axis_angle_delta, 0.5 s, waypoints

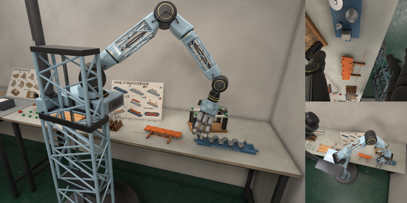R 313 -557 129, -3 26 -96, -99 -13 0, 152, tips 0 -90 177, 30 118 162, 0 90 179, -30 123 159. Base. Camera -694 -687 653, 85 38 -36, 41 -91 2

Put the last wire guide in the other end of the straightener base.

position: 0.0 0.0 4.8; gripper: 13.8; thumb: 0.0 1.0 -0.1; index: 0.0 0.7 -0.5; middle: 0.0 -1.1 0.0; ring: 0.0 0.2 -0.2
base: 0.0 0.0 0.0
